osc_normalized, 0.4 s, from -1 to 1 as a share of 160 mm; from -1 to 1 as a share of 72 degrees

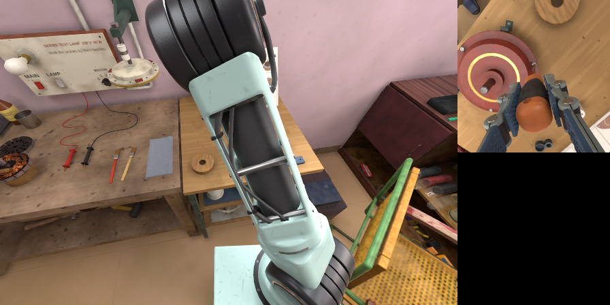R 533 105 224, -1 0 -100, 40 92 0, 31. Base. Camera -4 133 670, 62 -2 -78, -4 -100 0

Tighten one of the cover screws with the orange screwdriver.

[0.005, -0.010, -0.006, 0.008, -0.001, 0.659, 0.98, 0.000, 0.000, 0.000]
